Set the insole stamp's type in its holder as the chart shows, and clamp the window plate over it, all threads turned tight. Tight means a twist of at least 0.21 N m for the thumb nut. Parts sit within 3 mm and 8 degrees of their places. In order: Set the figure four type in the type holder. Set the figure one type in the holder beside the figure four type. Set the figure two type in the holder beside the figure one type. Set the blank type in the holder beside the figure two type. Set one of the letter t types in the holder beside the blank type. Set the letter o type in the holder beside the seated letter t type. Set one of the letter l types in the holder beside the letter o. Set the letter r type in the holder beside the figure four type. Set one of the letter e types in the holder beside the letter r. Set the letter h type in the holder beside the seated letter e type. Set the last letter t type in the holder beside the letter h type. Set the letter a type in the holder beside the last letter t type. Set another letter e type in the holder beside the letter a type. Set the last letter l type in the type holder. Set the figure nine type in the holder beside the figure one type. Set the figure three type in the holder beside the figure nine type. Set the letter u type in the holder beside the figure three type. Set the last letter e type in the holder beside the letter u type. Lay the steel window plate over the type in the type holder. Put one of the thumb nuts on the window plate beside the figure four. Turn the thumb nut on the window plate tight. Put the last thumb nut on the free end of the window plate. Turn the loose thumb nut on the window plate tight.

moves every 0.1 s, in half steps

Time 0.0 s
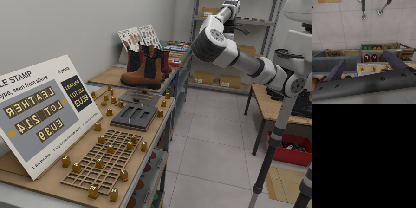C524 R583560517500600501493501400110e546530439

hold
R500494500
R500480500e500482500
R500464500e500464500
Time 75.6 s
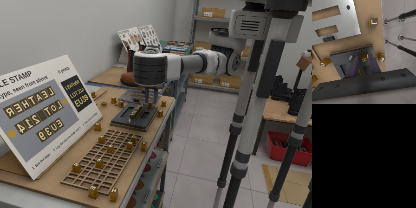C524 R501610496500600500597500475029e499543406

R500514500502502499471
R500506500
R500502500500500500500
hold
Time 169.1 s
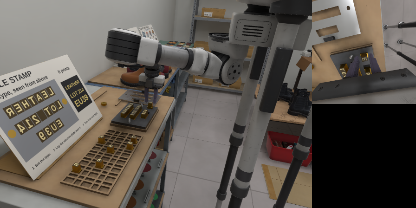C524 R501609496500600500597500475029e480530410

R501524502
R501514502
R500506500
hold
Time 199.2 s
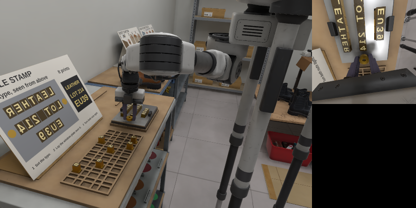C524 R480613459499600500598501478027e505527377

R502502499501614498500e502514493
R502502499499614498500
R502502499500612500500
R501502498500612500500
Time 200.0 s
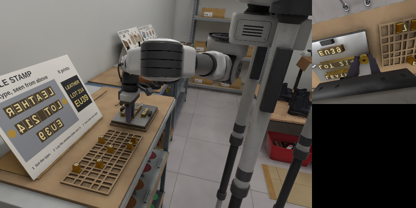C524 R480613458499600500467500406027e505530375

R499502498500612500500
R499502498502608499500
R498502499499590498500e499512496
R498502499499564498510
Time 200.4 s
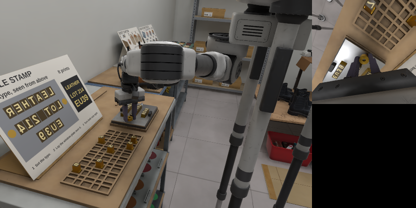C524 R480613458500600500413500451027e505531375

R499502498500534500504
hold
R499502498500502500500
R500500500
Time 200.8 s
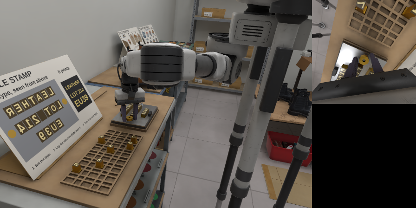C524 R480614458500600500408500460031e506531375

R500488500
R500478500500496500504
R500484500500476500500
R501494502500452500500
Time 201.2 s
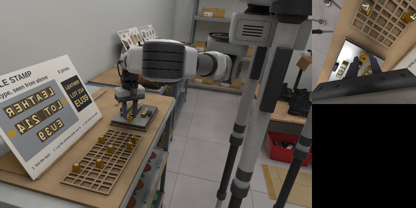C524 R480611458500600500414500449031e506530375

R499500502500424500500
R498500501500400500500
R500500500500390500500
R500500500500388500500
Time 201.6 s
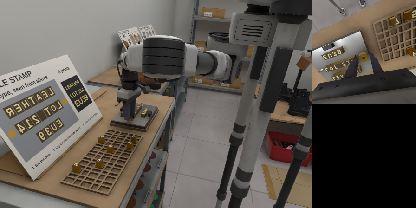C524 R480611458500600500471500404035e506528375

R501500502500390500500
R501500502500390500500
R500500500500388500500
R500500500500388500500
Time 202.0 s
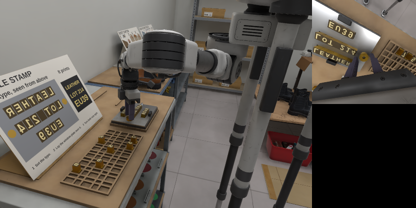C524 R480611459499600500542500409035e506525376

R500500500500388500500
R500500500500388500500
R500500500500388500500
R500500500500390500500
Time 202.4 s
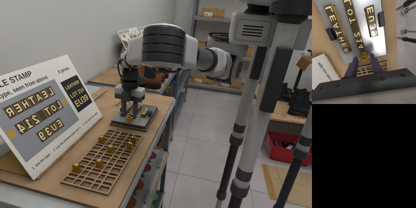C524 R480611459499600500598501481035e506523377

R500500500500390500500
R500500500500388500500
R500500500500388500500e498520494
R500500500500390500500e499528490
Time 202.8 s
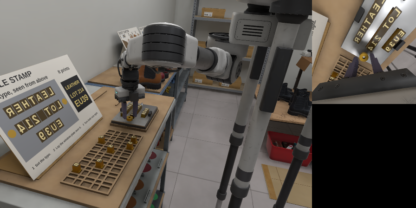C524 R480611459500600500580500560035e506522377

R498500501500390500500
R500500500498388501500
R500500500498388501500
R500500500500388500500
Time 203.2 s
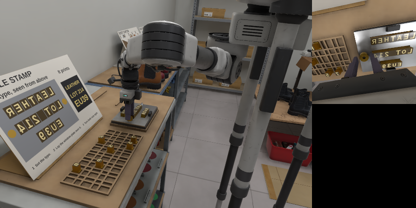C524 R479611459500600500509500600035e506522378

R500500500500388500500
R500500500500390500500e500514494
R500500500500390500500e499530490
R500502500500388500500
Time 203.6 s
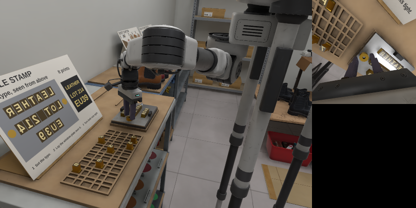C524 R479611459500600500432500573035e506523377

R500506500500388500500e499500502
R500510500500392500500
R500512500500412500500
R500512500498436501480
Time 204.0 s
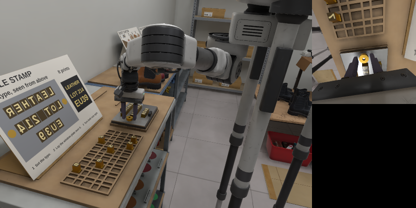C524 R479613458500600500401500510035e506523377

R500508500500466500500
R500502500500490500500
hold
hold
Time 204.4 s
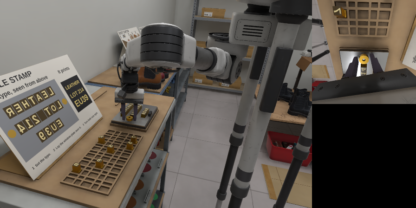C524 R479613458500600500400500501035e505523378

hold
hold
hold
hold
hold
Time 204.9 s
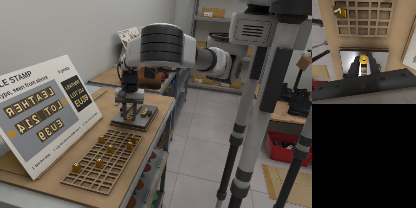C524 R480613458500600500400500501026e505523378

R500500500500522500500
R500500500500550500500
R500500500500578500500
R500500500500600500500
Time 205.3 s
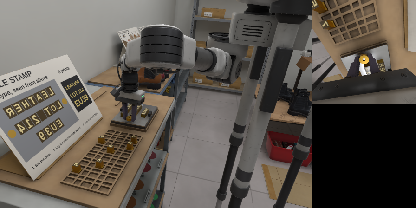C524 R480613458500600500410500544026e505523378

R500500500500610500500
R500500500500612500500e500516494
R500500500502612499500
R500500500501610498500
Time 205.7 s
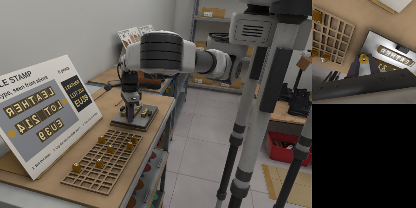C524 R479613459500600500472500596026e505526377

R500500500500610500500
R500500500500612500500
R500500500500612500500
R500500500500612500500
